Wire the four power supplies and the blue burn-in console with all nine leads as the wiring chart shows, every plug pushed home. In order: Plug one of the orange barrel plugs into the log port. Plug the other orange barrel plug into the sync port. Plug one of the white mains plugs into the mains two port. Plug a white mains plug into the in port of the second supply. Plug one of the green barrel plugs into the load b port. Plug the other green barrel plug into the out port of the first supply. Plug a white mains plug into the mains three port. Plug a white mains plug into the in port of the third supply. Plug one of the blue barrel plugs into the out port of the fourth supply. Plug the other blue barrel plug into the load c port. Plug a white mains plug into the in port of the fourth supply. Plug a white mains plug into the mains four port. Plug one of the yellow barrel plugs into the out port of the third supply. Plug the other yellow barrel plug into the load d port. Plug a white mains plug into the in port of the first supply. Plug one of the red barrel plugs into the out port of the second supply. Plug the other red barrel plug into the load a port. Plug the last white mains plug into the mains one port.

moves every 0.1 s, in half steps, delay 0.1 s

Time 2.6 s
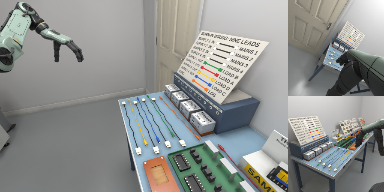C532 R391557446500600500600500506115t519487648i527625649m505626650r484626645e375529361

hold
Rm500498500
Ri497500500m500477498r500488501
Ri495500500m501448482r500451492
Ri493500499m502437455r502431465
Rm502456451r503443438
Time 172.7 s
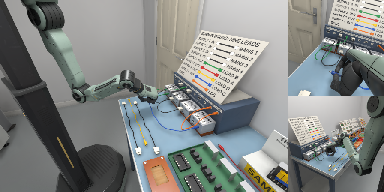C532 R503622431492593535599503514000t522543628i525566630m508553577r486550570e405604430

R539458493498536504500m500501499r500502499
R541466489498538504500
R542472488498538504500
R542476485498536504500
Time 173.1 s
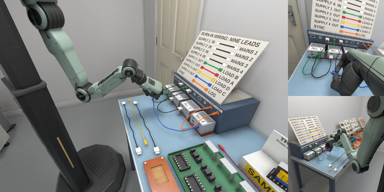C532 R512613429499594535599507485000t523543628i525566631m508554576r486552568e411603430

R545478482500536506500
R545480482500536506500
R545480482500536503500
R545478485500536503500
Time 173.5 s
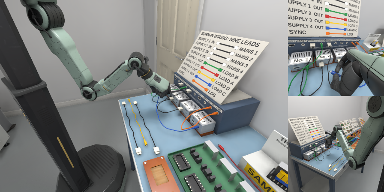C532 R522608425504594535590511458000t523543628i525566631m508554575r486552568e421600429

R545478485501538504500
R545478485501538504500
R545480482501536504500
R548484485501536504500
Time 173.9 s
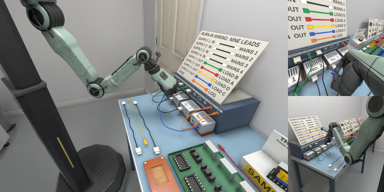C532 R533603422511593534574515434000t523543628i525566631m508554575r486552568e431595430

R548492488501536504500
R549500492503536503500
R553508497503538503500
R552518500501536502500
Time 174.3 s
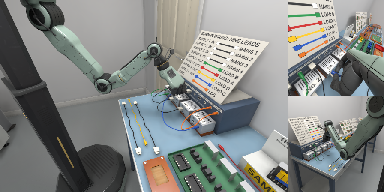C532 R544602419517593532552519417000t523543628i525566631m508554575r486552568e442589431

R551524504501530502500
R546528505501524502500
R541530507500514500500
R526524506500506500500
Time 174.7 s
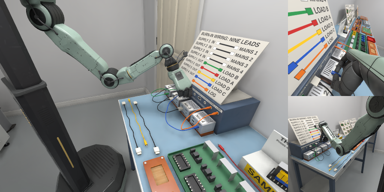C532 R556607419522593529530521407000t523543628i525566631m508554575r486552568e451583434

R510510502
hold
Rt502518490i504482488r500500499
Rt501514493i503486491m500501498r500501498
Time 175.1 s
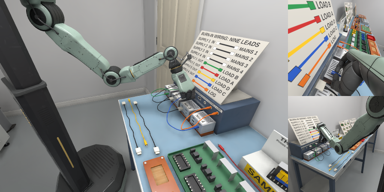C532 R560610420523593528528522406000t523543628i525566631m508554575r486552568e453581434

Rt501510495i502490493
R507502502t501509496m500500499
R517504504500502503500m500499501r500499500
R520504504498502504500
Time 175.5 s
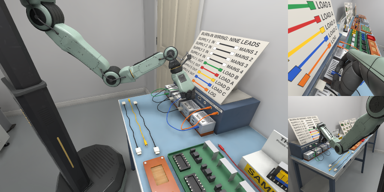C532 R560610420523593528528522406000t522543628i525566631m508555574r486553566e454581434

R515502505
R511500504
R507500502
R504498502
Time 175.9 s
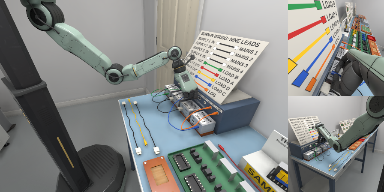C532 R564611421521594527526521406000t522542628i525566630m508554575r486552566e457578435

R505498503
R505500503
Rt502512494i503488493m500500501r500500501
R504500502t502514493i503486491
